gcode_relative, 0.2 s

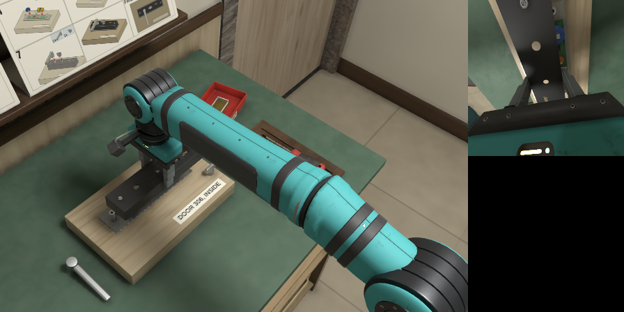R 784 11 156, 0 0 -100, 100 7 0, 58. Base. Camera 250 427 992, 41 -52 -75, -72 -69 8

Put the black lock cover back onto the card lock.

G91 G1 X18.6 Y1.7 Z17.5 A0.0 B0.0 C0.0 S47.9
